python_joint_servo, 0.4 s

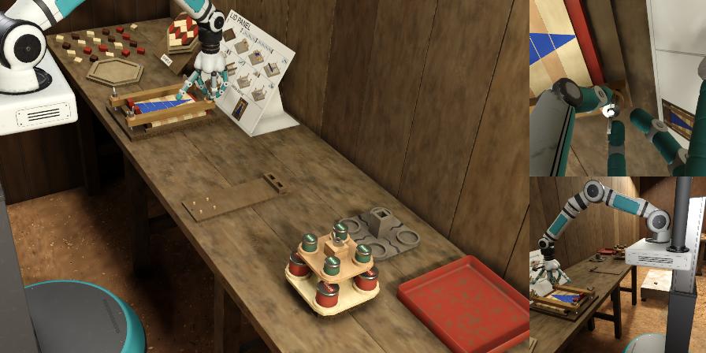R joints -20 58 76 0 46 84, 660 221 889, 0 0 -100, 44 -90 0, 27, tips 0 -21 146, 112 -36 130, 12 17 146, -14 17 147, -113 -37 129. Torso joints 772. Base. Camera -95 -1494 1827, 41 72 -56, 88 -47 5
arm.servo_j([-0.351, 1.008, 1.329, 0.001, 0.804, 1.468])
arm.gripper.move(0.027)
arm.move_thumb(0.000, -0.021, 0.146)
arm.move_index(0.112, -0.036, 0.130)
arm.move_middle(0.012, 0.017, 0.146)
arm.move_ring(-0.014, 0.017, 0.147)
arm.move_little(-0.113, -0.037, 0.129)
torso.move(0.772)
base.move(0.000, 0.000, 0.000)

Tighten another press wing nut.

arm.servo_j([-0.392, 0.963, 1.320, 0.005, 0.853, 1.268])
arm.gripper.move(0.031)
arm.move_index(0.114, -0.036, 0.129)
arm.move_middle(0.013, 0.018, 0.146)
arm.move_ring(-0.024, 0.014, 0.147)
